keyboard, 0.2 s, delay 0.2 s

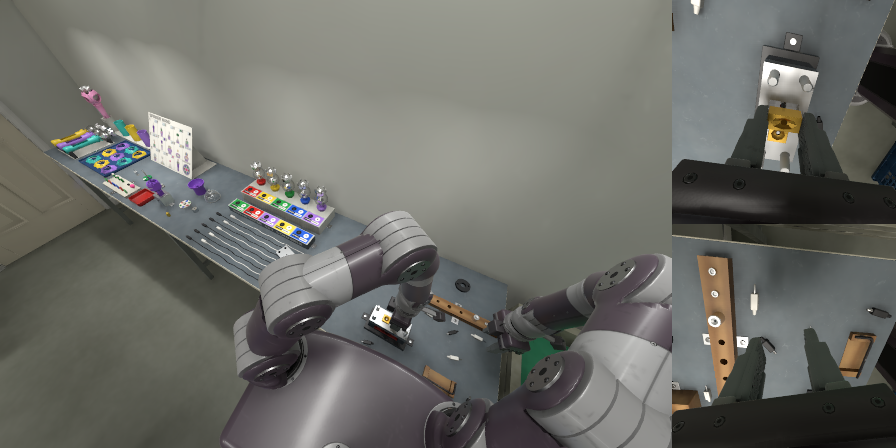R 464 738 174, -1 100 0, -25 0 -97, 42. L 196 750 234, 0 100 0, -50 0 -87, 34. Base. Camera 867, 0 76 65, 100 0 0

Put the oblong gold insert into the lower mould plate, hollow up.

L> f3 w1 e1 x34
